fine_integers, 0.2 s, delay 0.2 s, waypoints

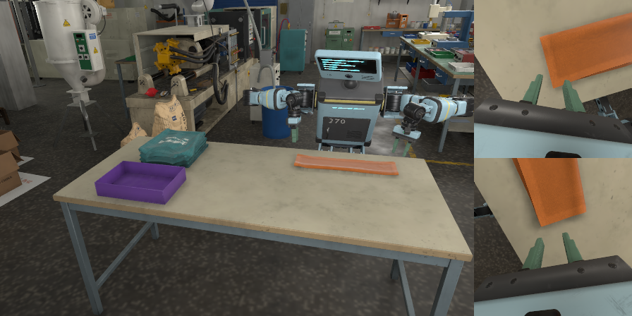R 422 -263 110, 15 8 -99, 99 -9 14, 37. L 453 244 93, 4 -15 -99, -46 -88 12, 40. Base. Camera 2094 -105 788, -87 -25 -43, -26 96 -3
42198,-26331,10955,22757,20881,2464,3689,45316,24364,9308,29130,-7071,1091,3986,0,0,0

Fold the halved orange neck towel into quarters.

42204,-26344,10935,22759,20885,2462,3689,45936,24170,8068,29549,-3301,484,3986,-32,2,1
